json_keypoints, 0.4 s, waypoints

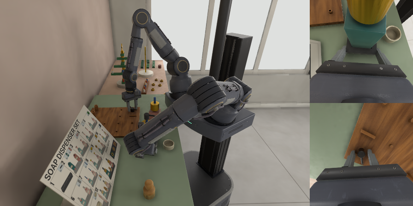R 336 -297 35, 0 0 -100, 100 -1 0, 39. L 447 59 24, -45 -46 -76, -71 70 0, 88. Base. Camera 768 644 672, -47 -73 -50, -84 54 0
{"right": {"points": [336.5, -297.5, 155.2, 306.9, -297.0, 35.2, 365.7, -297.3, 35.1]}, "left": {"points": [501.7, 114.2, 116.1, 409.1, 96.8, 24.3, 485.8, 21.2, 24.4]}, "base": [0.0, 0.0, 0.000]}

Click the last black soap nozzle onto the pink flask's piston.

{"right": {"points": [336.4, -297.5, 155.1, 319.9, -297.1, 35.1, 352.7, -297.3, 35.1]}, "left": {"points": [501.8, 113.4, 116.4, 411.7, 93.9, 24.6, 483.3, 23.0, 24.7]}}
